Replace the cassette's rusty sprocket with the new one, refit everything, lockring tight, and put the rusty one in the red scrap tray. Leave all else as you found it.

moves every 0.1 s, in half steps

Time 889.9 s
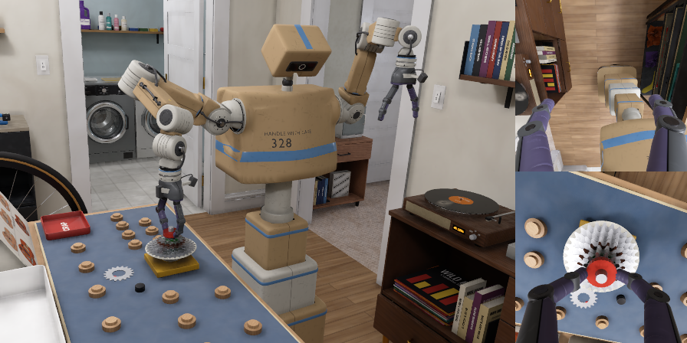C518 R448641555500600500575500434035t500474646i500526646e420546595 L614567624500600500414500450126t500575646i500426647e599512679

R503496503500392500500
R503494503500394500500
R503496503498392499500
R503496503498392499500
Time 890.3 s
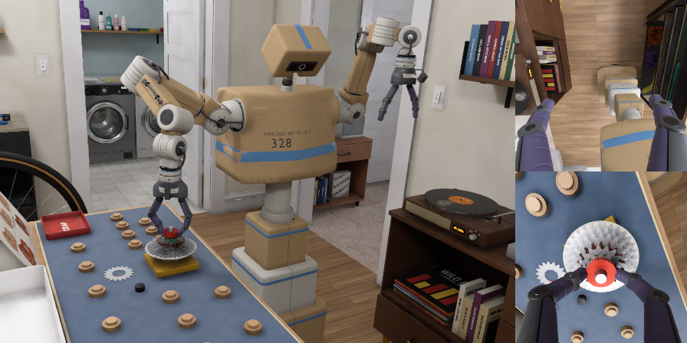C518 R448641555500600500600500505034t500474646i500525646e422543595 L614567624500600500414500450126t500575646i500426647e599512679

R503494503500390500500
R503496503499392502500e520480496
R502496505499392502500
R502494505500390500500
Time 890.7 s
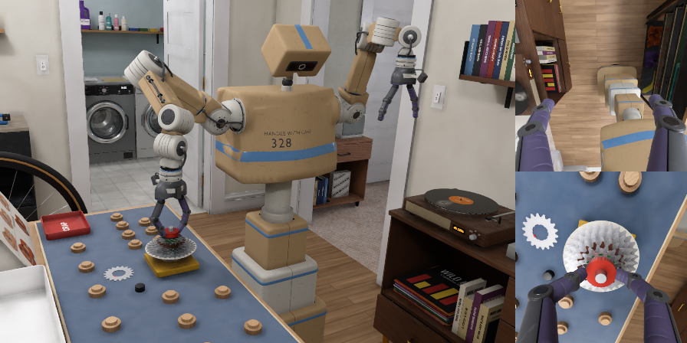C518 R448641555500600500568501573034t500474646i500525646e425539595 L614567624500600500414500450126t500575646i500426647e599512679

R500496504500390500500
R500496504500392500500
R502496505500392500500
R502496505500390500500e521484497
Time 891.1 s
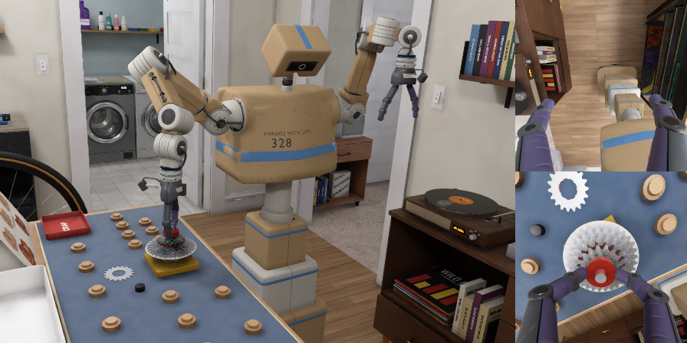C518 R448641555500600500497500600034t500474646i500525646e428536595 L614567624500600500414500450126t500575646i500426647e599512679

R500496504500392500500
R500494504500392500500
R500496504500390500500
R500496504500390500500e503500497
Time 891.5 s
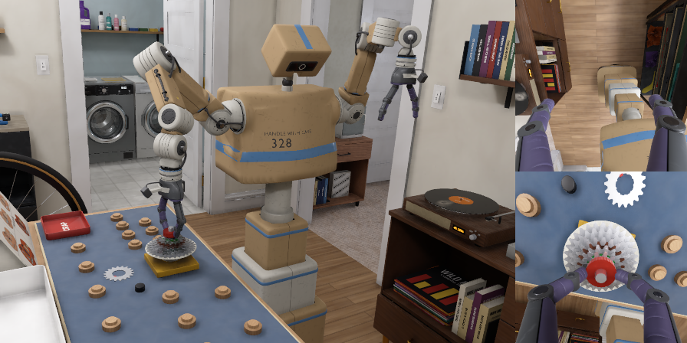C518 R448641555500600500427500568034t500474646i500525646e431533595 L614567624500600500414500450126t500575646i500426647e599512679

R500496504500394500500
R500496504500392500500
R500496504500392500500e499502497
R500496504500392500500
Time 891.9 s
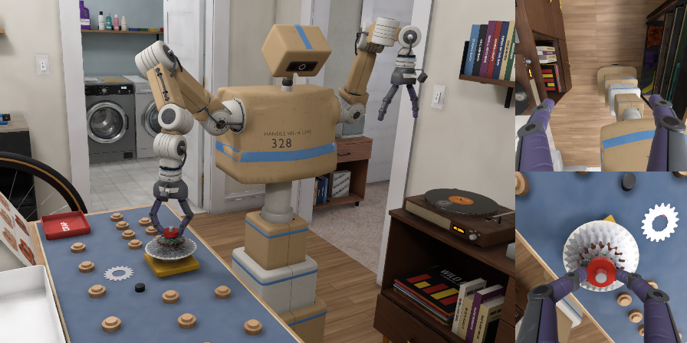C518 R448641555500600500400500498034t500474646i500525646e432533595 L614567624500600500414500450126t500575646i500426647e599512679

R500496504500402500500
R500496504500418500500
R501496503500444500500
hold
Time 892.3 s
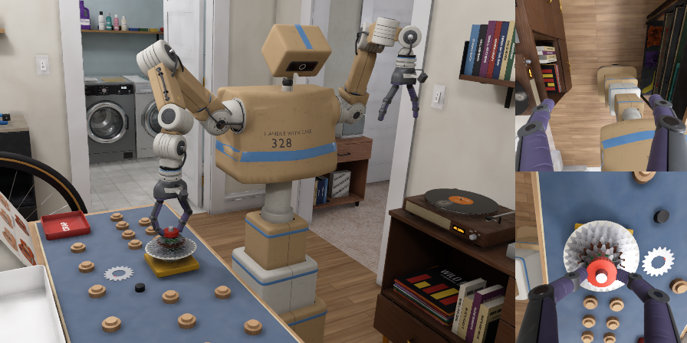C518 R448641555500600500418500443034t500475646i500526646e433531595 L614567624500600500414500450126t500575646i500426647e599512679

R500496504500494500500
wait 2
Rt500506499i500492498
Rt500499500i500499500
Rt500498500i500502500
Rt500496500i500504500
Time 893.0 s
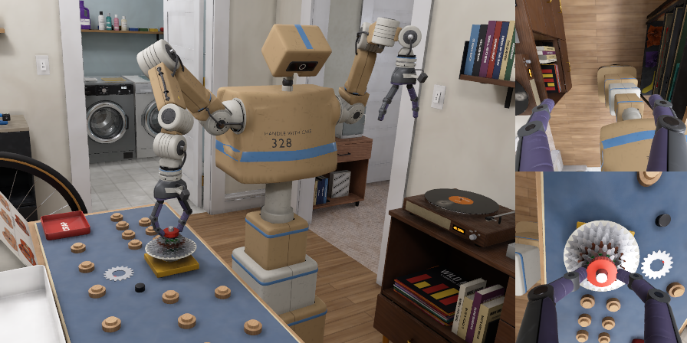C518 R448641555500600500420500441038t500473646i500527647e433531595 L614567624500600500414500450126t500575646i500426647e599512679

R501496503t500494500i500505500
Ri500505500
Rt500497500i500502500
Ri500501500
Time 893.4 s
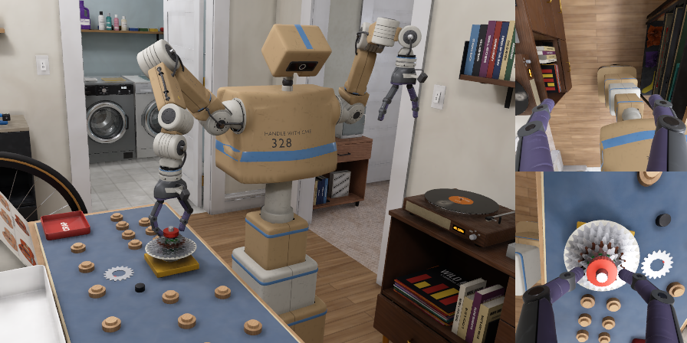C518 R448641555500600500420500441048t500468646i500532647e434531595 L614567624500600500414500450126t500575646i500426647e599512679

R501496503498512499500
R501496503498532499500
R500496504500560500500
R501496503500586500500
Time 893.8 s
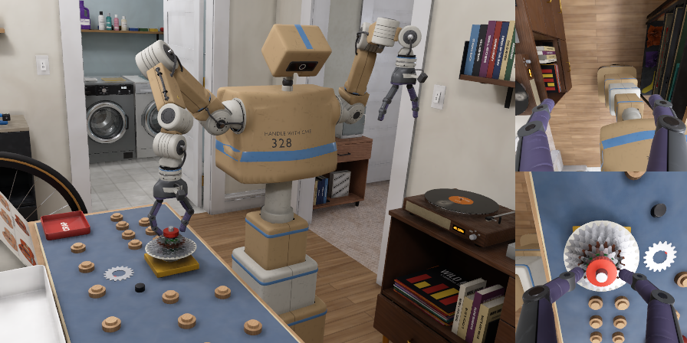C518 R448641555500600500408500460048t500468646i500532647e432532595 L614567624500600500414500450126t500575646i500426647e599512679

R501498503500600500500
R501498503500608500500
R503496503500610500500
R501496503500608500500
